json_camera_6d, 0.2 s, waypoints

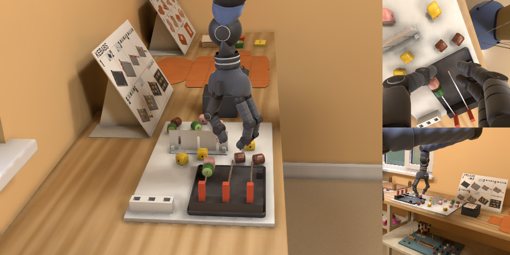R 103 23 1292, 10 93 35, 78 14 -61, 39, tips 0 -31 177, 15 31 179, -15 30 178. Base. Camera 651, -4 -91 -40
{"arm": {"position": [0.103, 0.023, 1.292], "rotation": [0.616, -0.330, 0.716, 0.782, 0.143, -0.607], "gripper": 0.039, "thumb": [0.000, -0.031, 0.177], "index": [0.015, 0.031, 0.179], "middle": [-0.015, 0.030, 0.178]}, "base": [0.000, 0.000, 0.000]}

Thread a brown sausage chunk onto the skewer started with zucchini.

{"arm": {"position": [0.159, 0.022, 1.320], "rotation": [0.880, -0.220, 0.421, 0.461, 0.183, -0.868], "gripper": 0.039, "thumb": [0.000, -0.032, 0.177], "index": [0.015, 0.031, 0.179], "middle": [-0.015, 0.031, 0.178]}, "base": [0.000, 0.001, 0.000]}
